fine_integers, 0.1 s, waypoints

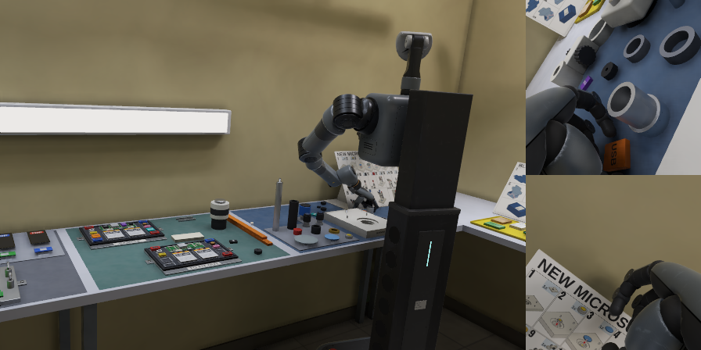R 588 -209 324, -1 0 -100, 98 22 -1, 16, tips 17 24 108, 26 69 109, 6 44 75, -13 40 67. L 465 -159 2, 19 -10 -98, 22 98 -5, 23, tips 17 -19 108, 26 -74 109, 6 -44 75, -13 -40 66. Base. Camera -1288 1035 588, 91 -35 -21, -34 -94 8
58762,-20890,32365,-19607,-24480,54,1588,1735,2383,10801,2594,6867,10915,560,4377,7533,-1309,4017,6723,46497,-15922,229,3107,29260,-1113,2315,1694,-1923,10800,2641,-7368,10939,560,-4408,7467,-1310,-4008,6624,0,0,0

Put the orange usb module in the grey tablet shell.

58849,-20768,32359,-19650,-24546,44,1585,1729,2405,10764,2621,6947,10862,560,4422,7534,-1354,4059,6634,46517,-15901,250,2985,29289,-974,1545,1694,-2423,10801,2541,-6868,10939,560,-4345,7326,-1316,-4007,6633,4,1,-4
